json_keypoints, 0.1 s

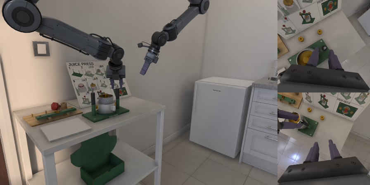R 196 -234 218, 35 24 -91, 57 -82 0, 34. L 237 -68 151, 37 -34 -86, -67 -74 0, 34. Base. Camera -475 495 334, 68 -70 -24, -72 -70 1
{"right": {"points": [154.4, -262.1, 326.9, 180.6, -211.4, 217.9, 211.3, -256.1, 218.0]}, "left": {"points": [192.3, -26.6, 254.6, 219.0, -87.8, 151.3, 255.4, -48.0, 151.2]}, "base": [0.0, 0.0, 0.000]}

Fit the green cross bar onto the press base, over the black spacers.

{"right": {"points": [154.3, -262.0, 326.9, 180.6, -211.4, 217.9, 211.2, -256.1, 218.0]}, "left": {"points": [192.6, -7.9, 276.7, 215.2, -70.0, 172.2, 256.1, -27.5, 172.5]}, "base": [0.0, -0.1, 0.000]}
